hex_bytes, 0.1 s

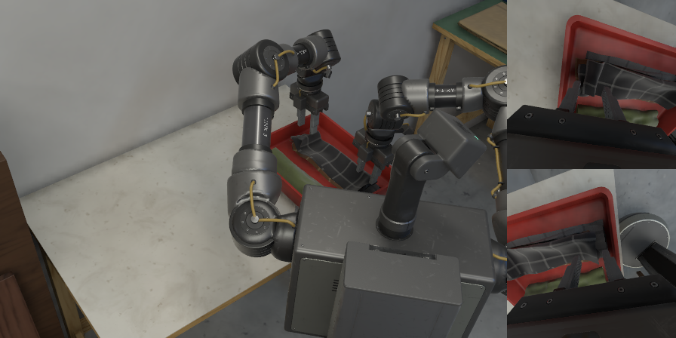R 336 1130 1177, -5 100 6, 59 7 -81, 40. L 191 1131 1369, 4 100 -6, 62 -7 -78, 41. Base. Camera 1212, 2 69 72, 100 -3 0

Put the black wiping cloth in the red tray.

7D67FE7B38008008008E27DB7FC7AE8008008008A4800800800
